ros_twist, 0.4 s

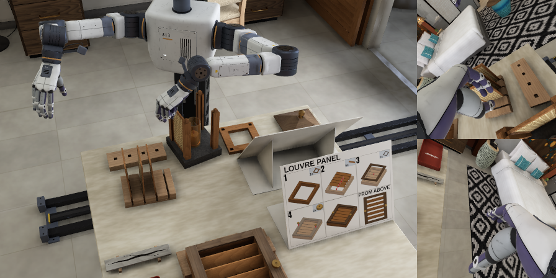R 668 -272 1132, 0 0 -100, 100 0 0, 96, tips 15 -12 123, 21 106 124, 4 106 125, -13 107 122, -28 104 102. L 528 67 1023, 3 -5 -100, -60 80 -6, 13, tips 15 -33 124, 24 -61 125, 6 -61 125, -10 -40 66, -21 -39 59. Base. Camera 1735 462 2125, -71 -14 -69, -21 98 2

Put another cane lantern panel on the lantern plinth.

right_twist: {linear: {x: 0.000, y: 0.000, z: 0.000}, angular: {x: 0.00, y: 0.00, z: 0.00}}
right_gripper: {position: 0.096}
right_thumb: {thumb_x: 0.000, thumb_y: 0.000, thumb_z: 0.000}
right_index: {index_x: 0.000, index_y: 0.000, index_z: 0.000}
right_middle: {middle_x: 0.000, middle_y: 0.000, middle_z: 0.000}
right_ring: {ring_x: 0.000, ring_y: 0.000, ring_z: 0.000}
right_little: {little_x: 0.000, little_y: 0.000, little_z: 0.000}
left_twist: {linear: {x: 0.172, y: -0.046, z: -0.027}, angular: {x: 0.03, y: 0.02, z: -0.23}}
left_gripper: {position: 0.015}
left_thumb: {thumb_x: 0.000, thumb_y: 0.000, thumb_z: 0.000}
left_index: {index_x: -0.001, index_y: -0.003, index_z: 0.000}
left_middle: {middle_x: 0.000, middle_y: -0.002, middle_z: 0.000}
left_ring: {ring_x: 0.000, ring_y: 0.000, ring_z: 0.000}
left_little: {little_x: 0.000, little_y: 0.000, little_z: 0.000}
cmd_vel: {linear: {x: 0.000, y: 0.000}, angular: {z: 0.000}}
